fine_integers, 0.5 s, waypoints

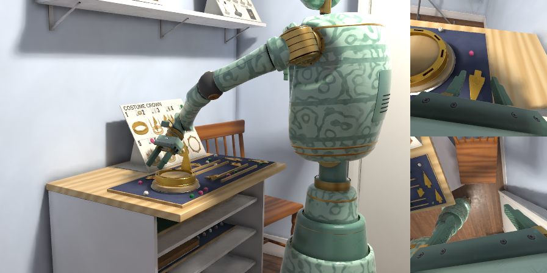R 351 -448 370, 0 0 -100, 0 -100 0, 110. L 576 298 63, 14 70 -70, 98 -21 -1, 56. Base. Camera -443 1532 438, 54 -83 -17, -84 -54 0
35127,-44768,37010,31406,24,-8,11000,57631,29804,6333,-19606,-15824,-8113,5593,0,0,0

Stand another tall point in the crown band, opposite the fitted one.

35120,-44759,37017,31406,23,-1,11000,57976,31254,2671,-19640,-15879,-8233,5593,6,-9,0
